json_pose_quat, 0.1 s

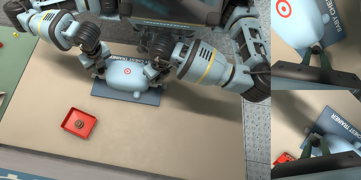R 350 -247 75, 0 0 -100, -72 70 0, 28. L 361 -6 74, 1 0 -100, -72 69 -1, 28. Base. Camera 692 -25 741, -37 -8 -92, -17 99 -2
{"right": {"position": [0.350, -0.247, 0.075], "rotation": [0.001, 0.389, -0.921, 0.002], "gripper": 0.028}, "left": {"position": [0.361, -0.006, 0.074], "rotation": [0.004, -0.391, 0.921, -0.001], "gripper": 0.028}, "base": [0.000, 0.000, 0.000]}

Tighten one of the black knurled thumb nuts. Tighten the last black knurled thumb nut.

{"right": {"position": [0.350, -0.248, 0.075], "rotation": [-0.003, 0.387, -0.922, 0.004], "gripper": 0.019}, "left": {"rotation": [0.005, -0.388, 0.922, 0.003], "gripper": 0.019}}
